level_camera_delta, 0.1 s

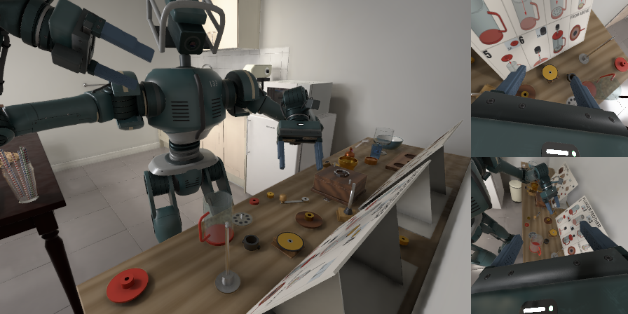R -178 6 444, 81 46 37, 57 -43 -70, 110. L 171 239 552, -3 72 -69, -100 -3 2, 86. Base. Camera 446, 0 37 93, 100 0 0

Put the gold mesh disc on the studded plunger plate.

R500500500500500500500 L489539468509491499500 B500500500
